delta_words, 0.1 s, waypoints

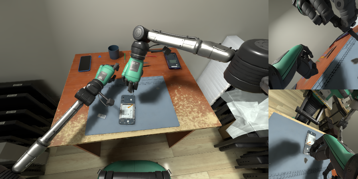R 2 411 324, -7 99 8, -30 6 -95, 0, tips 13 38 125, 21 48 122, 4 54 123, -9 33 67, -19 34 62. L -97 433 442, 26 63 73, -38 76 -52, 10, tips 17 -29 107, 18 -65 108, 6 -43 74, -10 -40 66, -21 -40 60. Base. Head 0 44. Camera 1257, 0 80 60, 100 0 0

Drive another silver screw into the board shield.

R up 1 open 1t498508497i500499500m501494497r500500500l501500500 L near 1 close 1t500500500i500501500m500500500r500500499l499500499 B501500500 E500500
